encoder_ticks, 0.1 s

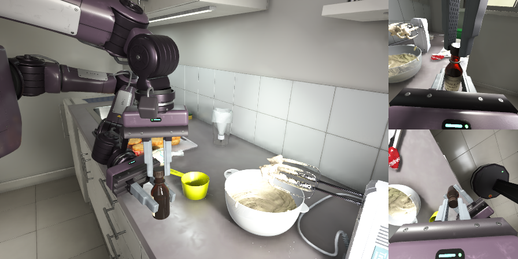R joints 131 -7 -135 68 -58 56 -126, 565 7 185, 0 0 -100, -94 -34 0, 21. L joints 79 47 -108 119 17 -42 -103, 568 7 114, 84 -48 -26, -50 -87 -1, 35. Torso joints 729. Camera 716 -378 410, -20 92 -33, 98 21 1
3544,1969,515,2818,1390,2684,620,21,2946,2584,818,3402,2244,1569,871,35,729

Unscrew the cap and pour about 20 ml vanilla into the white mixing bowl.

3558,1962,502,2814,1401,2706,585,0,2945,2585,818,3402,2246,1570,871,25,729
